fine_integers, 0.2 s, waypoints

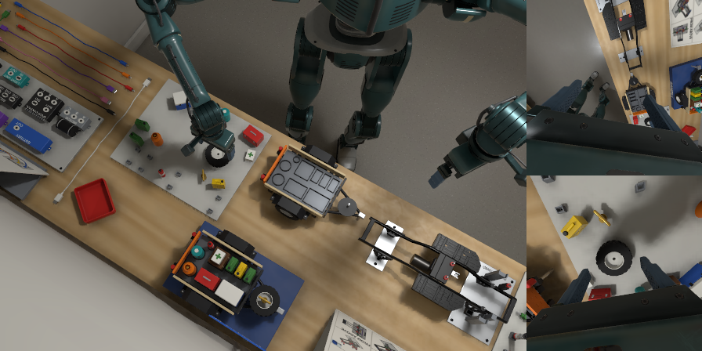R 399 -364 925, 0 0 -100, -40 -92 0, 89. L 516 187 1269, 0 0 -100, 57 -82 0, 110. Base. Camera 880 -163 2172, -32 -4 -95, -13 99 0
39903,-36393,92493,30764,-6366,-15,8851,51597,18701,126883,-29985,-9302,-85,11000,0,0,0

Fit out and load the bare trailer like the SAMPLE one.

39912,-36402,89444,30804,-6564,32,8851,51589,18680,126879,-29983,-9300,-85,11000,-7,37,0
